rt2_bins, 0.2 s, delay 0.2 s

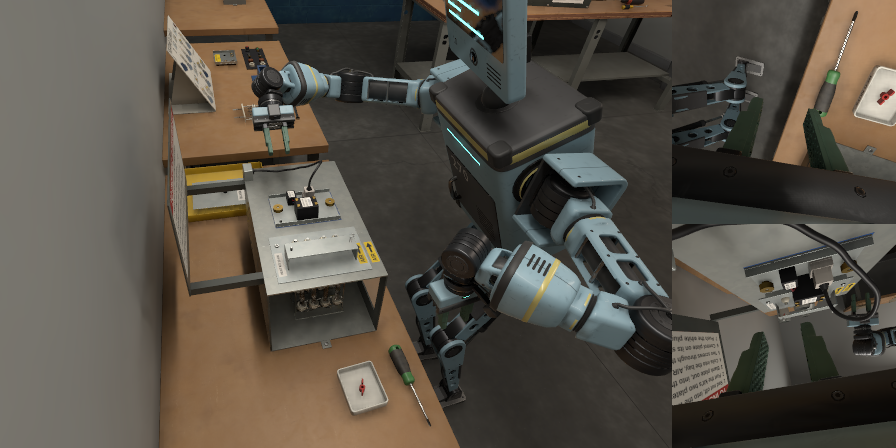R 589 -192 1071, 1 87 -50, -100 1 1, 34. L 313 350 955, -14 0 -99, 99 5 -14, 42. Base. Camera 754 823 1715, -24 -71 -66, -96 27 6

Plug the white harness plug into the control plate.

1 128 128 128 128 128 128 177 128 128 128 128 128 128 158 128 128 128
